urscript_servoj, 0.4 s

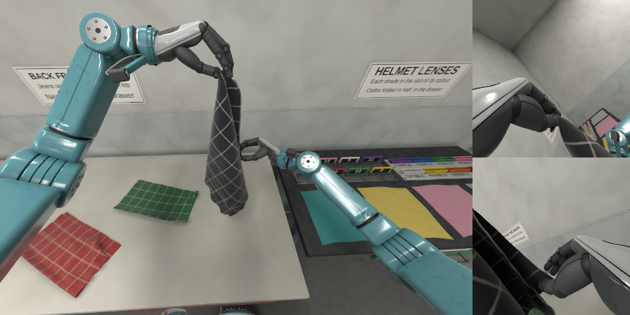R joints 39 25 -39 85 96 -32 19, 546 -12 1128, -10 95 -29, 98 14 14, 18, tips 15 30 124, 21 63 125, 4 64 125. L joints 74 24 -33 84 115 -66 -37, 487 22 1401, 4 -74 -67, -3 67 -74, 0, tips 14 -43 124, 21 -51 125, 6 -51 126. Torso joints 438. Base. Head 0 42. Camera 115 0 1501, 74 0 -67, 0 -100 0
servoj([0.6867, 0.4393, -0.6876, 1.4847, 1.6710, -0.5571, 0.3298]) # right
rq_move(206) # right
set_thumb([0.015, 0.030, 0.124]) # right
set_index([0.021, 0.063, 0.125]) # right
set_middle([0.004, 0.064, 0.125]) # right
servoj([1.2935, 0.4159, -0.5687, 1.4660, 2.0013, -1.1451, -0.6424]) # left
rq_move(255) # left
set_thumb([0.014, -0.043, 0.124]) # left
set_index([0.021, -0.051, 0.125]) # left
set_middle([0.006, -0.051, 0.126]) # left
set_torso([0.438])
set_base([0.000, 0.000, 0.0000])
set_head([-0.0002, 0.7356])

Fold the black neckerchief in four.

servoj([0.6778, 0.4490, -0.6932, 1.5092, 1.6565, -0.5475, 0.3509]) # right
rq_move(236) # right
set_thumb([0.015, 0.035, 0.124]) # right
set_index([0.021, 0.057, 0.125]) # right
set_middle([0.004, 0.058, 0.125]) # right
servoj([1.2938, 0.4155, -0.5686, 1.4649, 2.0021, -1.1460, -0.6433]) # left
set_thumb([0.019, -0.071, 0.110]) # left
set_index([0.019, -0.033, 0.116]) # left
set_middle([0.005, -0.041, 0.120]) # left
set_head([-0.0001, 0.7384])
